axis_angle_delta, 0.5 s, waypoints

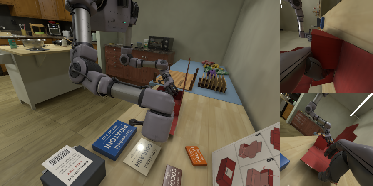R 440 -277 888, -2 44 -90, -4 90 44, 52, tips 15 13 125, 23 80 125, 5 80 125, -14 81 121, -35 81 110. L 458 116 851, 72 -18 -67, 12 98 -13, 0, tips 12 -44 123, 21 -58 126, 5 -55 125, -11 -52 122, -29 -52 110. Base. Camera 504 -727 1241, -30 85 -44, 93 37 7

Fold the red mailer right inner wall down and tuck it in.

right position: -0.2 0.0 -2.6; rotation: 0.99 0.10 0.14 0.6; thumb: 0.0 0.0 0.0; index: 0.0 0.0 0.0; middle: 0.0 0.0 0.0; ring: 0.0 0.0 0.0; little: 0.0 0.1 0.0
left position: -0.1 0.2 -0.4; rotation: -1.00 -0.03 -0.02 3.2; gripper: 0.1; thumb: 0.6 -2.6 -1.3; index: -0.2 1.9 -0.8; middle: 0.0 0.8 -0.3; ring: 0.1 0.7 -0.3; little: 0.0 0.3 -0.1
base: 0.0 0.0 0.0
